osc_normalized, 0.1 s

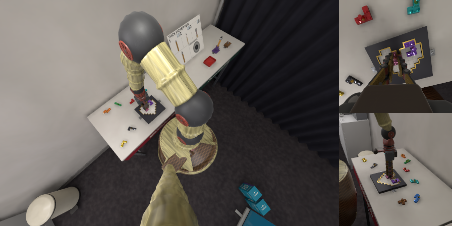R 434 24 40, 0 0 -100, -24 -97 0, 14. Camera 17 153 892, 27 -25 -93, -69 -73 0

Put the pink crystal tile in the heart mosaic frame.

[-0.002, -0.003, 0.001, 0.000, 0.000, 0.000, 0.64]
